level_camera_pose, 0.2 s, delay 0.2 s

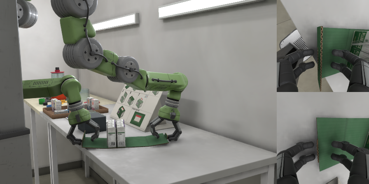R 98 380 1327, -26 97 -2, -96 -26 -9, 41, tips 18 -28 131, 18 28 130, -18 28 131, -18 -28 130. L -227 380 1297, 24 97 2, 97 -24 9, 41, tips 18 28 131, 18 -29 131, -18 -29 130, -18 29 130. Base. Camera 387, 0 13 99, 100 2 0
R525595582474597498404474491041t500500500i500500500m500500500r500500500 L443595574524597502597476509041t500500500i500500500m500500500r500500500 B500500500

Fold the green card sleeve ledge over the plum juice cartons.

Rm500501500r500499500 Lt500499500
